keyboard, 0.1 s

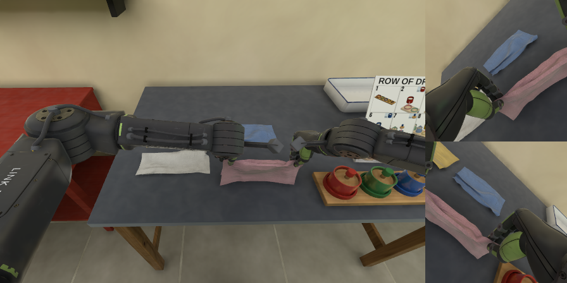R 251 467 370, -1 100 0, -10 0 100, 0, tips 17 34 124, 24 47 125, 4 49 125, -13 47 121, -28 49 109. L 54 467 371, 0 100 1, -11 1 -99, 0, tips 16 -39 123, 21 -53 126, 4 -54 125, -12 -47 122, -28 -49 110. Base. Head 0 46. Camera 574, 0 72 69, 100 0 0

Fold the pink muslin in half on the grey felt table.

R> r3 s5 L> r3 s5
